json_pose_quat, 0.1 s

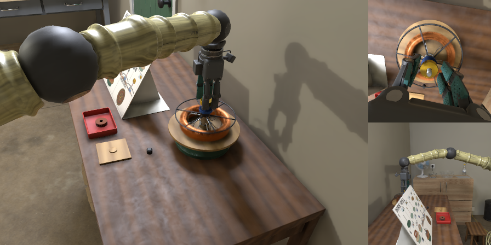R 1017 -310 174, 0 0 -100, -53 -85 0, 50. Camera 360 -819 697, 59 54 -60, 70 -72 4
{"arm": {"position": [1.017, -0.310, 0.174], "rotation": [0.000, -0.961, 0.275, -0.001], "gripper": 0.050}}

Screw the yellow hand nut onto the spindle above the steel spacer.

{"arm": {"position": [1.016, -0.310, 0.174], "gripper": 0.026}}
